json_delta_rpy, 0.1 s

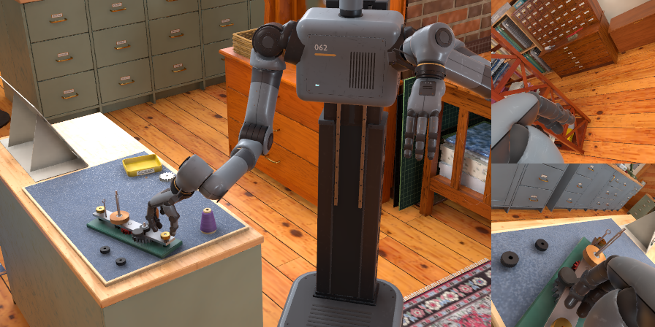R 502 -428 85, 1 0 -100, -28 -96 0, 37, tips 17 21 124, 26 73 125, 6 74 124, -13 40 67. L 565 219 442, 0 1 -100, -100 1 0, 96, tips 17 13 122, 29 -106 123, 6 -107 125, -18 -107 121. Base. Camera 1977 253 1094, -85 -26 -45, -27 96 -3

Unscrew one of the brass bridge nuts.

{"right": {"position": {"x": 0.2, "y": 0.0, "z": -4.5}, "grip": 0.32}}
